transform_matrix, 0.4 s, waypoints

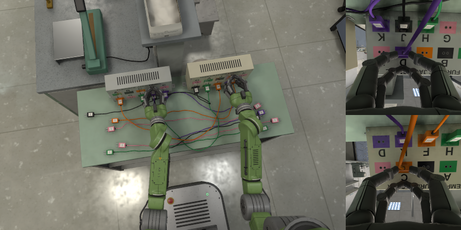R 664 -257 971, 95 -3 -32, 3 100 -1, 17, tips 19 -15 146, 18 18 146, -18 6 146, -18 -4 146. L 667 115 971, 94 1 -34, -1 100 1, 17, tips 19 16 146, 18 -17 146, -18 -6 145, -18 4 146. Base. Camera 281 91 2014, 25 -4 -97, -17 -99 0
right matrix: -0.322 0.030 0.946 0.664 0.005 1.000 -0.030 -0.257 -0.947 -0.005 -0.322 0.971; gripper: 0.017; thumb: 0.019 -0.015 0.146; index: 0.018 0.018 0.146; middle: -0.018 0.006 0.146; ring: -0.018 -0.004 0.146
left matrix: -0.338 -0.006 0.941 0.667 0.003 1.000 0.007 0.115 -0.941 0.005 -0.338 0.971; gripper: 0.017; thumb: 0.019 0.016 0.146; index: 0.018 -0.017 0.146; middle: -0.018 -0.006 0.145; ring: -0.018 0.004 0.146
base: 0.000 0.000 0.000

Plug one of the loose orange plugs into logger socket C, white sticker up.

right matrix: -0.311 0.031 0.950 0.668 0.007 1.000 -0.030 -0.256 -0.950 -0.003 -0.311 0.972; gripper: 0.002; thumb: 0.018 0.008 0.135; index: 0.018 -0.016 0.128; middle: -0.018 -0.026 0.125; ring: -0.018 0.028 0.125
left matrix: -0.329 -0.007 0.944 0.670 0.000 1.000 0.007 0.115 -0.944 0.002 -0.329 0.973; gripper: 0.002; thumb: 0.019 -0.008 0.134; index: 0.018 0.018 0.127; middle: -0.018 0.026 0.125; ring: -0.018 -0.029 0.123
